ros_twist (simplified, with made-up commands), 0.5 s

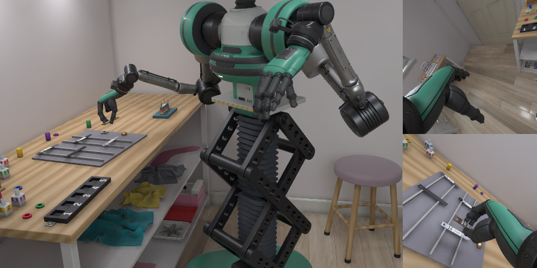R 305 -506 111, 2 -3 -100, 55 -83 4, 9, tips 16 35 124, 24 59 125, 7 58 125, -10 41 57, -22 41 52. L 322 404 333, 0 0 -100, -100 0 0, 96, tips 15 12 123, 21 -106 124, 4 -106 125, -13 -107 122, -28 -104 102. Base. Camera 1012 1027 576, -58 -75 -31, -79 62 -4

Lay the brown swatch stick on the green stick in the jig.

right_twist: {linear: {x: -0.200, y: -0.120, z: 0.012}, angular: {x: 0.00, y: 0.00, z: 0.05}}
right_gripper: {position: 0.000}
right_thumb: {thumb_x: 0.000, thumb_y: 0.000, thumb_z: 0.000}
right_index: {index_x: 0.000, index_y: 0.000, index_z: 0.000}
right_middle: {middle_x: 0.000, middle_y: 0.000, middle_z: 0.000}
right_ring: {ring_x: 0.001, ring_y: 0.003, ring_z: -0.002}
right_little: {little_x: 0.000, little_y: 0.000, little_z: 0.000}
left_twist: {linear: {x: 0.000, y: 0.000, z: 0.000}, angular: {x: 0.00, y: 0.00, z: 0.00}}
left_gripper: {position: 0.096}
left_thumb: {thumb_x: 0.000, thumb_y: 0.000, thumb_z: 0.000}
left_index: {index_x: 0.000, index_y: 0.000, index_z: 0.000}
left_middle: {middle_x: 0.000, middle_y: 0.000, middle_z: 0.000}
left_ring: {ring_x: 0.000, ring_y: 0.000, ring_z: 0.000}
left_little: {little_x: 0.000, little_y: 0.000, little_z: 0.000}
cmd_vel: {linear: {x: 0.000, y: 0.000}, angular: {z: 0.000}}
